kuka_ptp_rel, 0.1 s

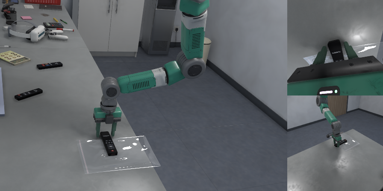R joints -26 -27 32 97 14 -74 -95, 210 -123 768, 0 0 -100, -100 2 0, 56. Torso joints 378. Base. Camera 580 1089 1612, -35 -82 -45, -93 33 14

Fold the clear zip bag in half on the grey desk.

PTP_REL {A1 -0.01, A2 -0.07, A3 -0.02, A4 0.30, A5 0.02, A6 -0.23, A7 0.10}
SET_torso({t1 9.4})
